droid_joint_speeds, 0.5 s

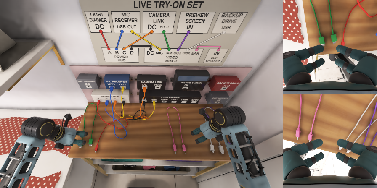R joints -8 21 3 125 22 -109 81, 368 -296 92, 11 -1 -99, 33 -94 4, 29, tips 19 -22 109, 19 22 109, -19 22 109, -19 -22 109. L joints -20 30 10 128 40 -96 101, 348 302 82, 17 -16 -97, -3 -99 16, 24, tips 19 21 110, 19 -20 109, -19 -20 109, -19 20 109. Torso joints 833. Base. Head 0 49. Camera 130 0 670, 66 0 -75, 0 -100 0

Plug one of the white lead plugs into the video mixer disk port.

[0.03, -0.13, 0.36, -0.55, -0.09, 0.19, 0.31, 0.74, 0.000, 0.000, 0.000, 0.000, 0.000, 0.000, 0.000, 0.000, 0.000, 0.000, 0.000, 0.000, 0.00, 0.00, 0.00, 0.00, 0.00, 0.00, 0.00, 0.78, 0.000, 0.000, 0.000, 0.000, 0.000, 0.000, 0.000, 0.000, 0.000, 0.000, 0.000, 0.000, 0.000, 0.000, 0.000, 0.000, 0.00, 0.00]
